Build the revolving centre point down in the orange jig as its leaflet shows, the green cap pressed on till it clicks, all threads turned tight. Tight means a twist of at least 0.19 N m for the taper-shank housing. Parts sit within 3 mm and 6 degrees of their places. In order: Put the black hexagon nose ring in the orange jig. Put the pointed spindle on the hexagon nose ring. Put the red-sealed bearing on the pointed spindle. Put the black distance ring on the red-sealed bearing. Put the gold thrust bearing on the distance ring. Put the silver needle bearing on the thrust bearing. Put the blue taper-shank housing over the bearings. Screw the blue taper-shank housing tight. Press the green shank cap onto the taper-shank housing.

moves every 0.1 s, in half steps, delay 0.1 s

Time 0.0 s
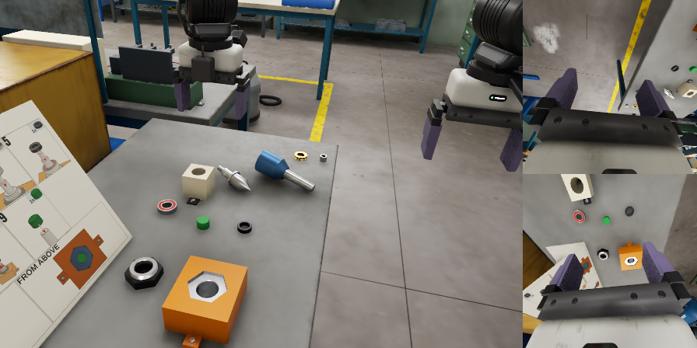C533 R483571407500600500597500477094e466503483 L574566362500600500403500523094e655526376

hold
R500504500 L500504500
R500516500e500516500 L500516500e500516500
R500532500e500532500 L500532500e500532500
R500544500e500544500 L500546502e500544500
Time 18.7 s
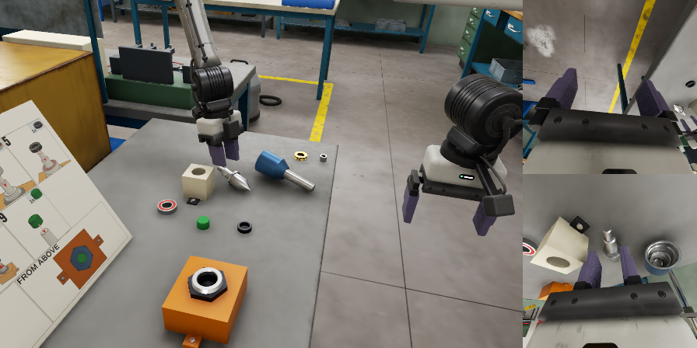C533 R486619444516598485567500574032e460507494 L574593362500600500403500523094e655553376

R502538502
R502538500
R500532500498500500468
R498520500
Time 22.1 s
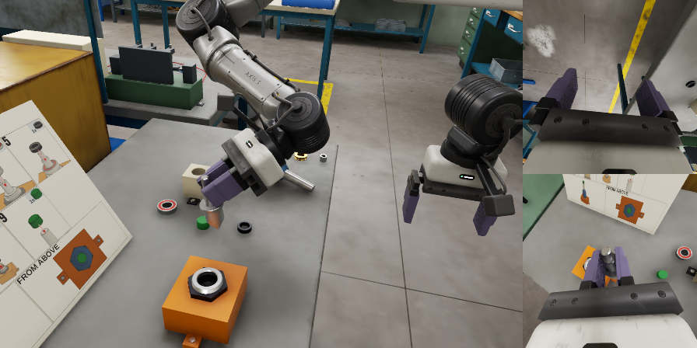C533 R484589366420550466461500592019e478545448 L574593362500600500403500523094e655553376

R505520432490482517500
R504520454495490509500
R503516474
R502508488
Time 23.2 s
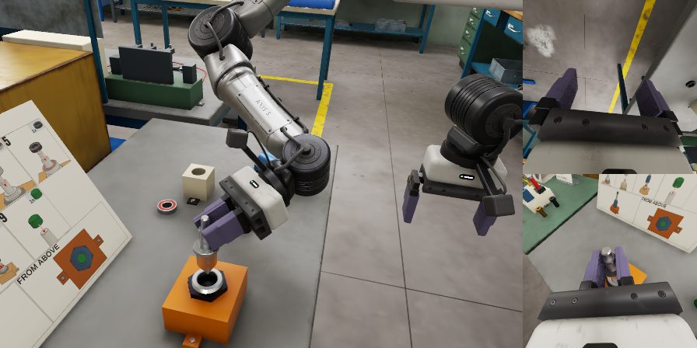C533 R485594350420536452449500586019e484549439 L574593362500600500403500523094e655553376

R500522500
R500532500
R500538500
R500538500e513510492
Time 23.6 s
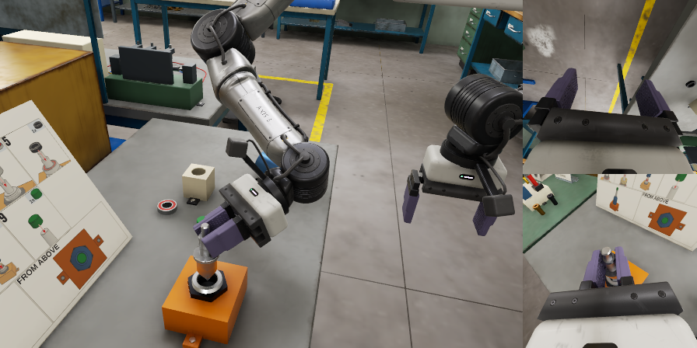C533 R484598350420536452449500586019e486550439 L574593362500600500403500523094e655553376

R500538500
R500534500
R500530500
R500522500
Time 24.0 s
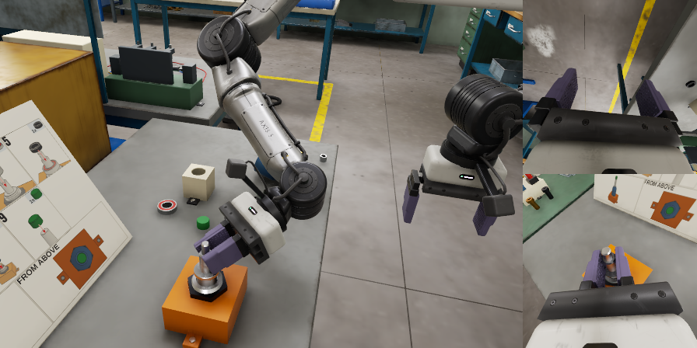C533 R484606350420536452449500586019e489553438 L574593362500600500403500523094e655553376

R500512500
R500504500
R500502500
hold
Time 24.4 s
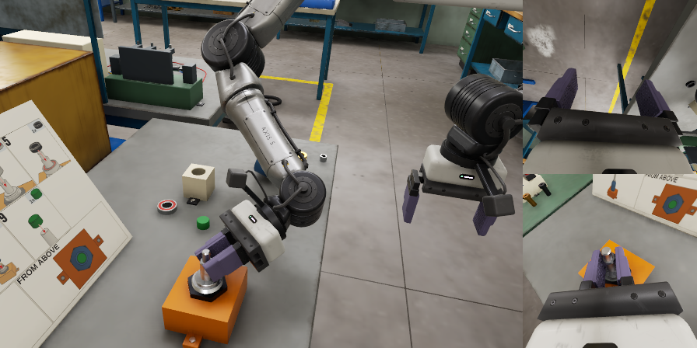C533 R484609350420536452449500586019e490554437 L574593362500600500403500523094e655553376

hold
R500504500500500500523
hold
hold
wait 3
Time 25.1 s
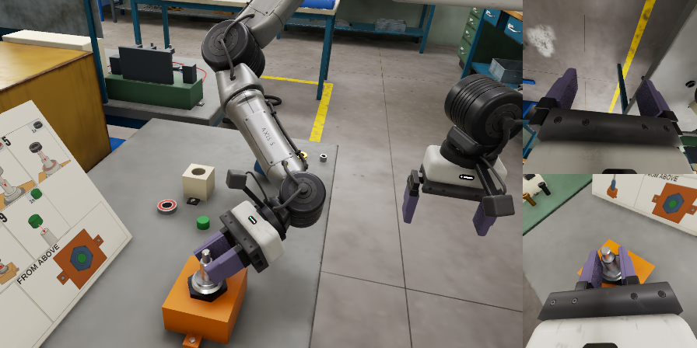C533 R484610350420536452449500586033e491554437 L574593362500600500403500523094e655553376

R500498500
hold
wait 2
R504496502
R509490505
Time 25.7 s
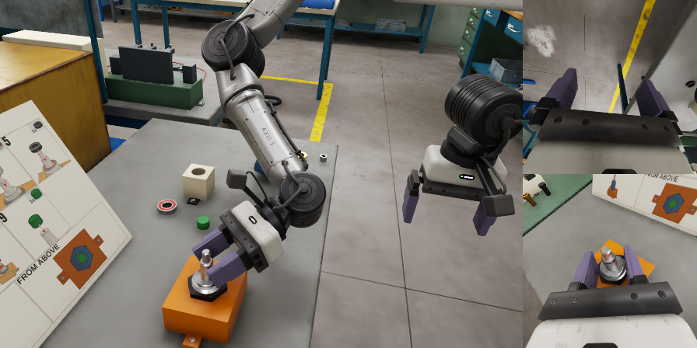C533 R484610350420536452449500586042e491554437 L574593362500600500403500523094e655553376

R521478513
R527468522
R521468539505500495500
R505476557510500485523
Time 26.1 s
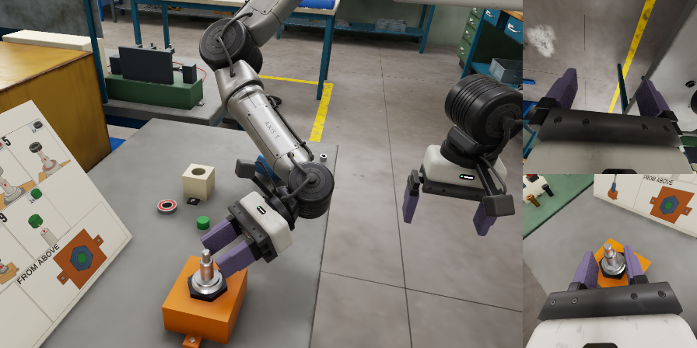C533 R488605353420536452449500586042e489553439 L574593362500600500403500523094e655553376

R480494576516500472500
R460508588523500461500
R450520592528500455500
R448524590528500453500
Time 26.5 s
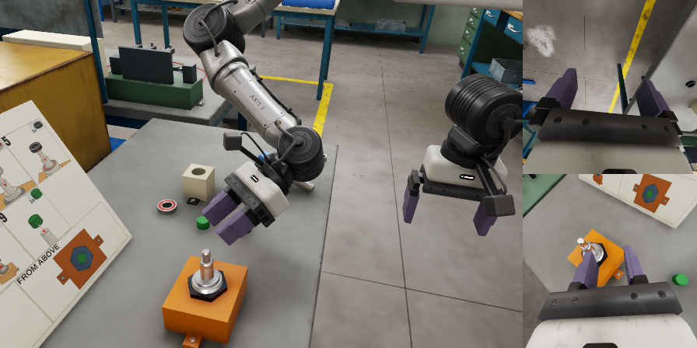C533 R486603367429555457448500586042e478547451 L574593362500600500403500523094e655553376

R446528588528500453500
R445530586528500453500
R445532586528500453500
R445534584528500453500
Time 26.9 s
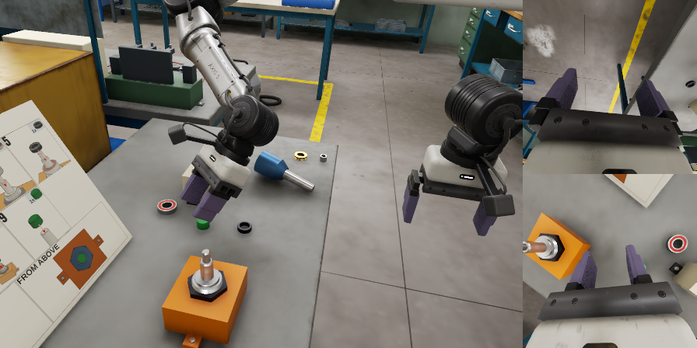C533 R475609386452583471448500585053e467534466 L574593362500600500403500523094e655553376

R447536582528500453500
R449538580528500453500
R454538573524500459500
R460536563521500466500
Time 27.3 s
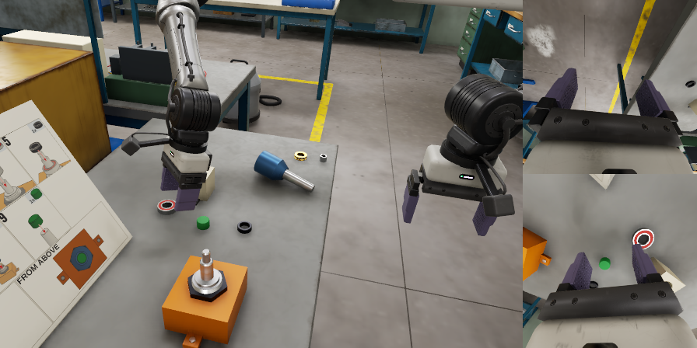C533 R465615401478597487448500585065e462524473 L574593362500600500403500523094e655553376

R470532548513500477500
R480524532506500489500
R490516517502500496500
R495508507
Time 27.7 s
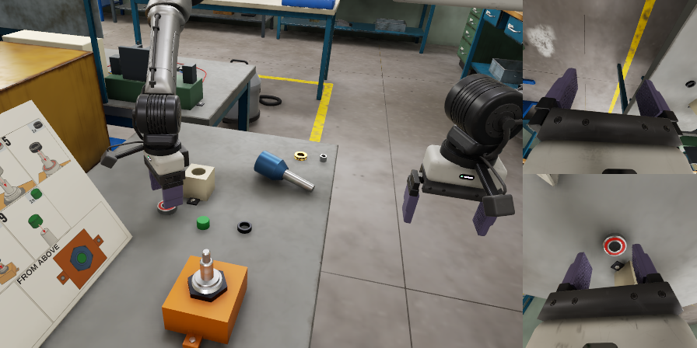C533 R457623413500600499448501585065e462523475 L574593362500600500403500523094e655553376

hold
hold
R500510502
R501520504
